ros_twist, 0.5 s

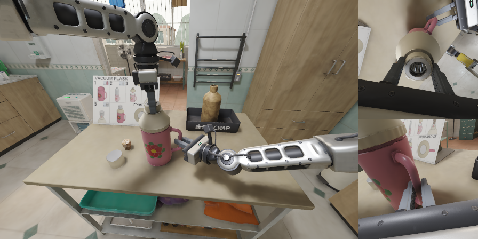R 490 49 104, 59 78 -21, 80 -60 0, 13. L 486 138 260, 0 0 -100, -96 -29 0, 53. Base. Head 6 33. Camera 129 9 444, 83 9 -55, 11 -99 0

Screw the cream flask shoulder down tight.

right_twist: {linear: {x: 0.000, y: 0.000, z: 0.000}, angular: {x: 0.00, y: 0.00, z: 0.00}}
right_gripper: {position: 0.000}
left_twist: {linear: {x: 0.000, y: 0.000, z: 0.000}, angular: {x: 0.00, y: 0.00, z: -0.77}}
left_gripper: {position: 0.041}
cmd_vel: {linear: {x: 0.000, y: 0.000}, angular: {z: 0.000}}
head: {pan: 0.00, tilt: 0.00}
